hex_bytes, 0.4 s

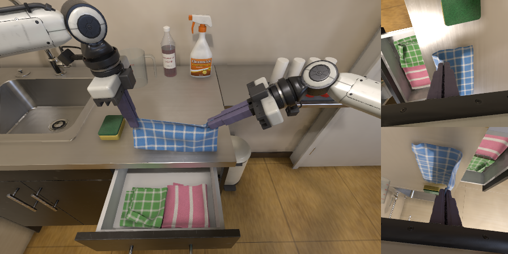R 64 348 353, -82 57 6, -4 5 -100, 2. L -161 350 360, 10 99 5, 3 -6 100, 2. Base. Head 0 46. Camera 1371, 0 72 70, 100 0 0

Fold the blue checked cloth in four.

86C6F88537E6818811FFF8118F58818397F77FDFFF800800800800800
